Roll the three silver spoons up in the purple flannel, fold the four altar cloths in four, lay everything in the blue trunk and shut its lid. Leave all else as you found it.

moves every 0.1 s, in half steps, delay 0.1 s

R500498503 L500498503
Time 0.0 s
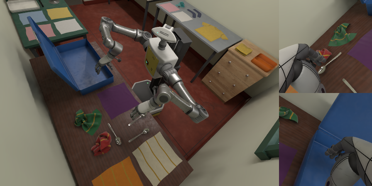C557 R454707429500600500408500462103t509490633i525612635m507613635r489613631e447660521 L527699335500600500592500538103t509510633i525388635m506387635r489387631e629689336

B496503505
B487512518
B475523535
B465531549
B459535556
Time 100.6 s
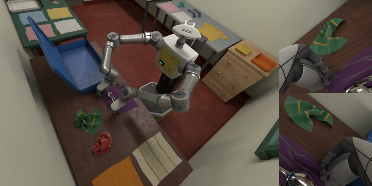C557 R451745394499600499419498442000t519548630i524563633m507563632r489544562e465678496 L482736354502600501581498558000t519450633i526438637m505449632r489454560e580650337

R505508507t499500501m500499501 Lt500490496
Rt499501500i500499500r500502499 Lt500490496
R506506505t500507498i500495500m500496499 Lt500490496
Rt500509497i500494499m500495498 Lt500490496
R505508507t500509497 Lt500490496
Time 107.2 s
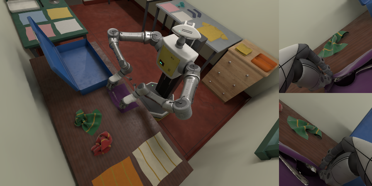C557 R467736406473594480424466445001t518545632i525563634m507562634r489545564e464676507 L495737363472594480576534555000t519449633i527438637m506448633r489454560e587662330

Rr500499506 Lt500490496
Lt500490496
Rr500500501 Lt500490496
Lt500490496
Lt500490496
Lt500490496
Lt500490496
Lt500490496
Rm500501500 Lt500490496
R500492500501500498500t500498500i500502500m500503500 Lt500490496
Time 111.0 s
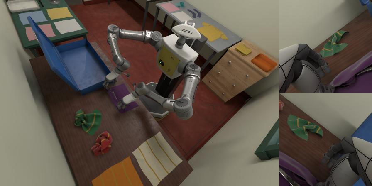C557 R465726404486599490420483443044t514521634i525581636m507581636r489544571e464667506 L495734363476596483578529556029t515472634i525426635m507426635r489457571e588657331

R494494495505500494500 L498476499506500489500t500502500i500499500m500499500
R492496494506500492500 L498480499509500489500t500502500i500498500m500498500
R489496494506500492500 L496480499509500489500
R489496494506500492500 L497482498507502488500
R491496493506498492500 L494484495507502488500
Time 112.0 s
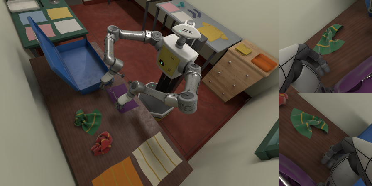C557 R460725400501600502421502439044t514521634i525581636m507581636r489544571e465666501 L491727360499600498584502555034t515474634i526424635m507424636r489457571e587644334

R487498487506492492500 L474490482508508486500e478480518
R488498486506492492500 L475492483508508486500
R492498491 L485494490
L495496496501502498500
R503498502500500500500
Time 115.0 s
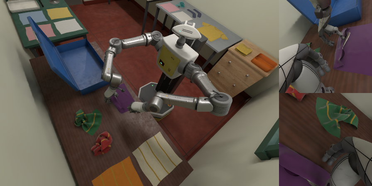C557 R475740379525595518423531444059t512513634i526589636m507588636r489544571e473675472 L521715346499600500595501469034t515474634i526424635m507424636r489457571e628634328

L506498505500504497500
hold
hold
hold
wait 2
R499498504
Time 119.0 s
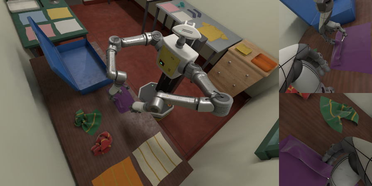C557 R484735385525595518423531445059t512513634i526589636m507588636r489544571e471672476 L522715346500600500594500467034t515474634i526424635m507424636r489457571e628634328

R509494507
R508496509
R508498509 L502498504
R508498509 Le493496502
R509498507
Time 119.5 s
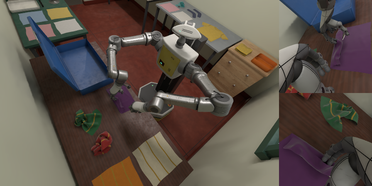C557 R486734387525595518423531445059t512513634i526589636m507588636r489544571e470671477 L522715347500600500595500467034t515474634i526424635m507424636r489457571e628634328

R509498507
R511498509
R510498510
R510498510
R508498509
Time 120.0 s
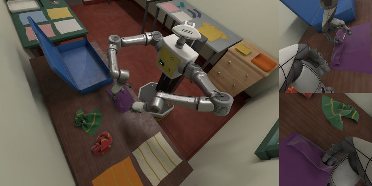C557 R488734388525595518423531444059t512513634i526589636m507588636r489544571e470671478 L522715347500600500595500467034t515474634i526424635m507424636r489457571e628634328

hold
hold
hold
R508498506
R513500510
R513502513500502500500
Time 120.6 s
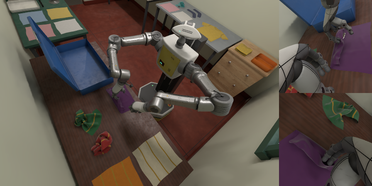C557 R490734389525595518423531444059t512513634i526589636m507588636r489544571e470671478 L522715347500600500595500467034t515474634i526424635m507424636r489457571e628634328

R513504513
R513504513
R511506511499500502500
R511508511496500505500
R510512513493500509500
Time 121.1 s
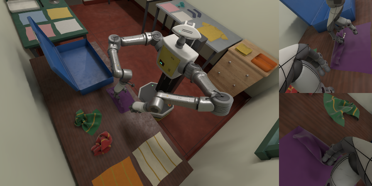C557 R493736392524596517422529445059t512513634i526589636m507588636r489544571e469672479 L522715347500600500595500467034t515474634i526424635m507424636r489457571e628634328

R509512515490500513500
R509510515490500513500
R506508512493500509500
R501504511
R497502510499500502500
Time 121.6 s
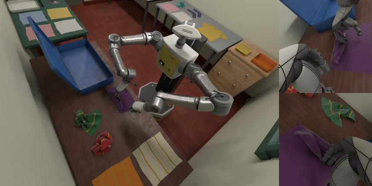C557 R494739395515598510420518443059t512513634i526589636m507588636r489544571e469672482 L522715347500600500595500467034t515474634i526424635m507424636r489457571e628634328

R494500511
R493498512
R493498515
R493498515
R490498515
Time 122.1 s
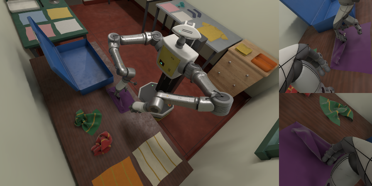C557 R492739397515598510420518443059t512513634i526589636m507588636r489544571e468672485 L522715347500600500594500467034t515474634i526424635m507424636r489457571e628634328

R489498517
R489500517
R489498517
R489498517
R489498517
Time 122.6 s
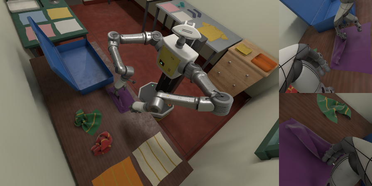C557 R489739401515598510420518443059t512513634i526589636m507588636r489544571e466671490 L522715347500600500595500467034t515474634i526424635m507424636r489457571e628634328

R489498517
R489498517
R492498517
R492500517
R490498515
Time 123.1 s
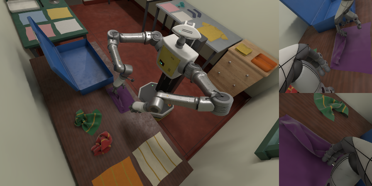C557 R487739405515598510420518443059t512513634i526589636m507588636r489544571e465671494 L522715347500600500595500467034t515474634i526424635m507424636r489457571e628634328

R490498515
R493498515
R492500517
R490500515
R490500515
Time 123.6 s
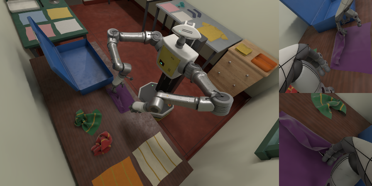C557 R484739408515598510420518443059t512513634i526589636m507588636r489544571e465671499 L522715347500600500595500467034t515474634i526424635m507424636r489457571e628634328

R493498515
R493498515
R490498515
R490500515
R492500514
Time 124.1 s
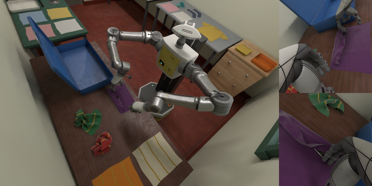C557 R482739412515598510420518443059t512513634i526589636m507588636r489544571e464670503 L522715347500600500595500467034t515474634i526424635m507424636r489457571e628634328

R492500514
R490498515
R492498517
R493500515
hold
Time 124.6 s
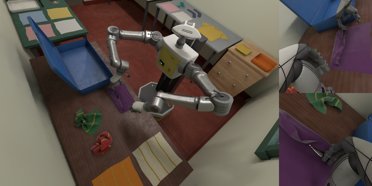C557 R479739415515598510420518443059t512513634i526589636m507588636r489544571e464670507 L522715347500600500595500467034t515474634i526424635m507424636r489457571e628634328

hold
hold
R500486500501498498500 L489502504498492499500t500502500i500498500m500498500
R499472502502498497500 L479506507498482496500
R499468502504500495500 L474508510498478496500t499504500i500496500m500496500
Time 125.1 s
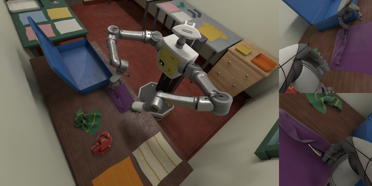C557 R479737416516598511420519443059t512513634i526589636m507588636r489544571e464669507 L520716347502600500596498473037t514475634i526422635m507422636r489457571e625633329

R500470500504500495500 L474510510498478496500t500502500i500499500m500499499
R498472499504500495500 L474510510499478494500t499504500i500496500m500496500
R497474498504500495500 L474510510499478494500t500502500i500499500m500498500
R497476498 L474508510499478494500t499505500i500496500m500496500
R497478498502498497500 L476508511498478496500t500502500i500499500m500499500
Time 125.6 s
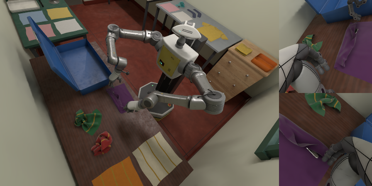C557 R478730415520597514421525444059t512513634i526589636m507588636r489544571e464665506 L513719349507600500599493493045t514480634i526419635m507418635r489457571e615633329

R497480498 L476508511499478494500t499504500i500496500m499496500
R497484498502500497500 L476510511499478494500t500501500i500498500m499499500e453500508
R497488498 L474510513499478494500t499504500i500495500m500496500
R495492496 L474510513499478494500t500501500i500499500m500499500
R495494493 L476510514499478494500t499504500i500497500m500496500
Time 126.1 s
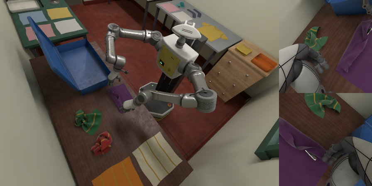C557 R477727414522596516422527444059t512513634i526589636m507588636r489544571e464664505 L506722352513599502598487513054t513484634i526414635m507414635r489457571e605633331

R493496492 L476508514501478496500i500498500
R487498487 L474508517502476494500
R481500482 L471508518503474492500
R475502477500500500500 L468506518503472492500
R473502473 L470508519503472492500
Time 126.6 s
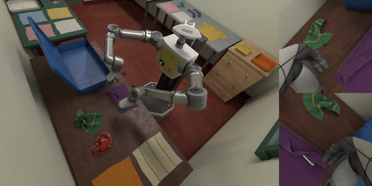C557 R472727410522596516422527444059t512513634i526589636m507588636r489544571e465664502 L499725356518598508592481535059t512487634i526412635m507411635r489457571e593634335

R473502473 L471508521502472491500e442500528
R473502473 L472508519502474491500e444500529
R474504475 L475508519502478494500e452504526
R479504478 L479510517502482497500
R487506484 L484512513502488497500
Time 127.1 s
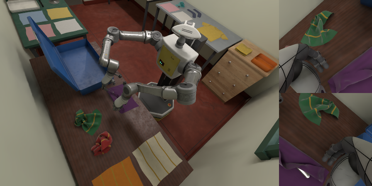C557 R465728403522596516422528444059t512513634i526589636m507588636r489544571e465666496 L492727361522596515581474553059t512487634i526412635m507411635r489457571e581634342

R492506491 L490514513501492498500
R497512495 L493518512
R501518498 L495522509
R503526500 L499528507500500500500
R503532502 L501532508
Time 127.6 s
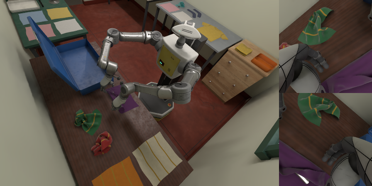C557 R464733401522596516422527444059t512513634i526589636m507588636r489544571e465669494 L490733363522596516578472556059t512487634i526412635m507411635r489457571e576638343

R503536502 L502536507
R503536502 L503536505
R503524500 L505524504
hold
R502498501
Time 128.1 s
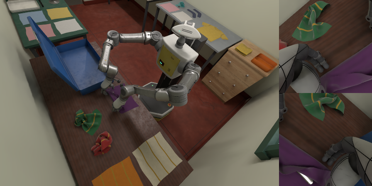C557 R464740401522596516422527444059t512513634i526589636m507588636r489544571e465672494 L490740365522596516578472556059t512487634i526412635m507411635r489457571e574643342

hold
hold
R505496504 L506496502
R508492506 L509494505
R512490507 L511494506
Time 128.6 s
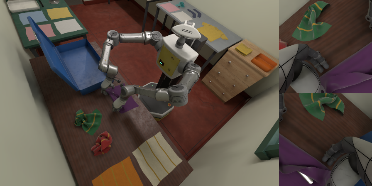C557 R465740402522596516422527444059t512513634i526589636m507588636r489544571e465672495 L490740365522596516578473556059t512487634i526412635m507411635r489457571e575642342

R512492507 L511494506e496494505
R511494506 L511494506
R509494507 L511494506498500499500
R509492507 L512494504
R509492507 L512494504
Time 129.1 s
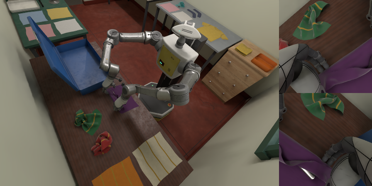C557 R467738403522596516422527444059t512513634i526589636m507588636r489544571e465671496 L493739366523596516578473556059t512487634i526412635m507411635r489457571e576640342

R508492509 L512492504
R508492509 L512492504
R508492509 L513492503
R507494508 L513494503
R505494509 L512494501
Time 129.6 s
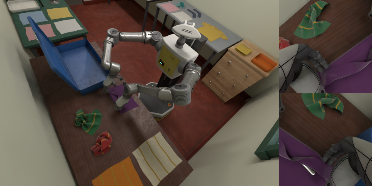C557 R469737405522596516422527444059t512513634i526589636m507588636r489544571e465670498 L496737367523596516578473556059t512487634i526412635m507411635r489457571e578639341

R508496509 L512494501
R508496509 L513496503
R508498509500502500500 L513496503
R507498511 L514498501
R507498511 L514498501
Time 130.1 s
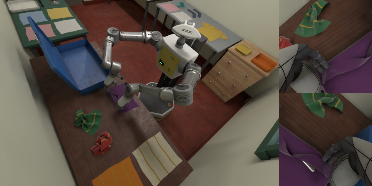C557 R470736408522596516422527444059t512513634i526589636m507588636r489544571e465669500 L499737367523596515578473556059t512487634i526412635m507411635r489457571e580638340

R507498511 L514498501
R507498511 L512496501
L509498502
L504498501
hold
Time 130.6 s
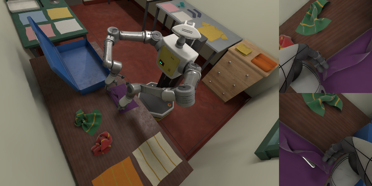C557 R471736409522596516421527444059t512513634i526589636m507588636r489544571e464669501 L501736367523596516578473556059t512487634i526412635m507411635r489457571e582638339

hold
hold
hold
R500482500498490503500 L501482498499506502500
R497468500495482506500 L502466494499510504500
R497464500495480506500 L505460491499514504500
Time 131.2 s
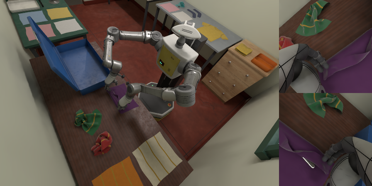C557 R470733409519597516425525439059t512513634i526589636m507588636r489544571e464668503 L500733366522597514581474553059t512487634i526412635m507411635r489457571e584636339

R497472500495484506500 L506464489499516504500
R500482497498490503500 L507472488498516503500e518486496
R501490496499496502500 L510476487498518503500e521488496
R507496491 L513480487499520504500e525492491
R512498484 L516482482499522504500
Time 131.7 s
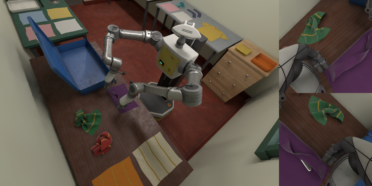C557 R470729408515598515429521433059t512513634i526589636m507588636r489544571e464666504 L502726363521597509589477540059t512487634i526412635m507411635r489457571e591632337

R517500478 L519482479499522504500
R521502473 L523484477499524504500
R522500469 L524484476499524504500
R523500467 L524486476499524504500
R525500469 L524488476499526504500
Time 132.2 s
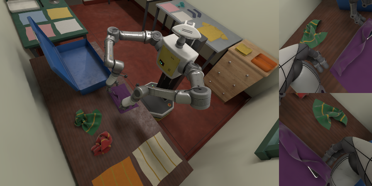C557 R475730400515598515429521433059t512513634i526589636m507588636r489544571e465666495 L507722357518598504596482520059t512487634i526412635m507411635r489457571e601631333

R524500470 L523490477499526504500
R522500472 L522490479500524503500
R519502476 L519492482500522503500
R515502484 L517494485499522504500
R510502490 L516496490499522504500
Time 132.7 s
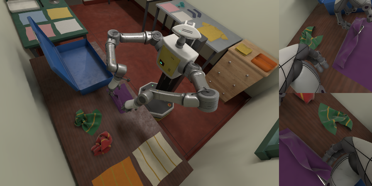C557 R480730393515598515429521433059t512513634i526589636m507588636r489544571e467667487 L512721351515599500599485498059t512487634i526412635m507411635r489457571e610632331

R508504496 L513496493499520504500
R509508502 L514496496501518506500
R512514507 L514498498501516506500e511500499
R515516510 L513498500501514506500e508500499
R517518514 L512498501500514503500
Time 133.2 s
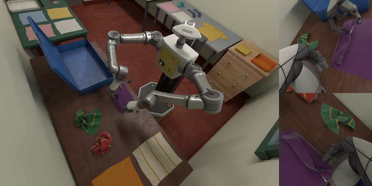C557 R483733393515598515429521433059t512513634i526589636m507588636r489544571e467669487 L516720349510600498598490482059t512487634i526412635m507411635r489457571e615632330

R517518514 L512498504500514503500
R511512509
hold
hold
hold
hold
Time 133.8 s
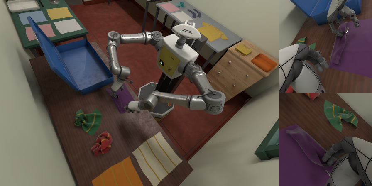C557 R485736395515598515429521433059t512513634i526589636m507588636r489544571e467670487 L517720349508600498597491476059t512487634i526412635m507411635r489457571e617633329

hold
L502498504
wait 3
R499498507
R496496512
R494496513
R496496512
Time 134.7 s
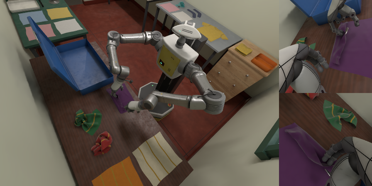C557 R484736396515598515429521433059t512513634i526589636m507588636r489544571e467669489 L517720349508600498597491476059t512487634i526412635m507411635r489457571e617633329

R497498510
R496498512
R496496512497498500500
R496496512
R494498511500500500500
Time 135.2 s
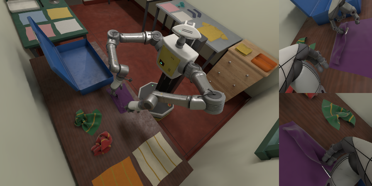C557 R483735399515598514430520432059t512513634i526589636m507588636r489544571e466669492 L517720349508600498597491476059t512487634i526412635m507411635r489457571e617633329

R494498511
R494498511
R496498512
R496498512
R496498512
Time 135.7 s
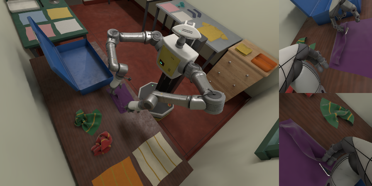C557 R481735401515598514429521432059t512513634i526589636m507588636r489544571e465669495 L517720349508600498597491476059t512487634i526412635m507411635r489457571e617633329

R494498511
R494498511
R494498511
R496498512
R496498512
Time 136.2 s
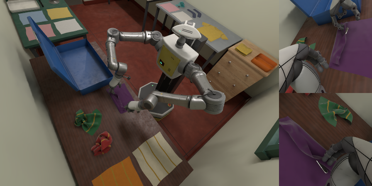C557 R480735404515598514429521432059t512513634i526589636m507588636r489544571e465669497 L517720349508600498597491476059t512487634i526412635m507411635r489457571e617633329

R494498511
R494498511
R494498511
hold
hold
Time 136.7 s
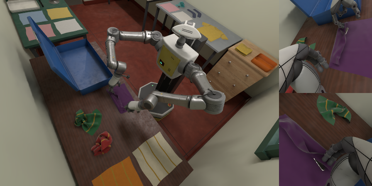C557 R478735406515598514429521432059t512513634i526589636m507588636r489544571e465669500 L517720349508600498597491476059t512487634i526412635m507411635r489457571e617633329

hold
R501486496498504503500t501503500i500497500m500497500
R500476487495508506500t500504500i500498500m500498499
R501472483494510508500t501509500i500496500m500495499r500500498
R503478480492508507500t500502500i500498500m500497500r500499500
R507488478495508506500t500503500i500495500m500495500
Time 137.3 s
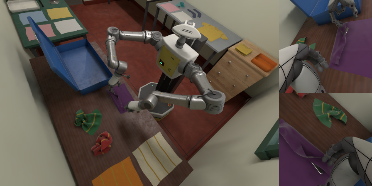C557 R478731403512599510425516436050t513519634i526586636m507585635r489544570e465666497 L517720349509600498597491476059t512487634i526412635m507411635r489457571e617633329

R511496476496508505500t501503500i500495500m500495500r500500501
R512498471496508505500i500495500
R515500468496506505500t500503500i500498500
R516500470496506505500t500499500i500498500
R515502474498506503500t500503500i500497500m500498500
